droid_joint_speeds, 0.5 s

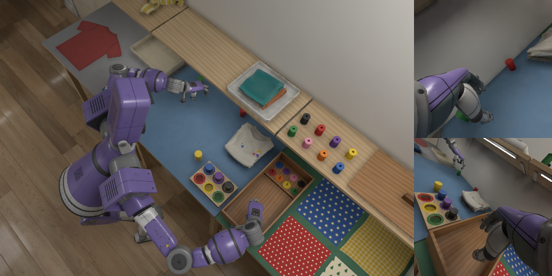R joints 74 70 -33 82 109 -70 -55, 530 -373 901, 8 11 -99, 57 81 14, 52, tips 15 13 125, 24 80 125, 6 81 125, -10 41 66. L joints 54 68 -32 119 30 -63 57, 535 324 848, 20 4 -98, -97 -16 -20, 53, tips 15 -13 125, 24 -80 125, 7 -81 125, -10 -41 66. Torso joints 359. Base. Camera 200 -678 2353, 17 44 -88, 94 -34 1

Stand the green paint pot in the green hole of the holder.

[0.00, 0.00, 0.00, 0.00, 0.00, 0.00, 0.00, 0.46, 0.000, 0.000, 0.000, 0.000, 0.000, 0.000, 0.000, 0.000, 0.000, 0.000, 0.000, 0.000, 0.00, 0.06, 0.07, -0.56, 0.20, 0.34, -0.23, 0.45, 0.000, 0.000, 0.000, 0.000, 0.000, 0.000, 0.000, 0.000, 0.000, 0.000, 0.000, 0.000, 0.000, 0.000, 0.000, 0.000]
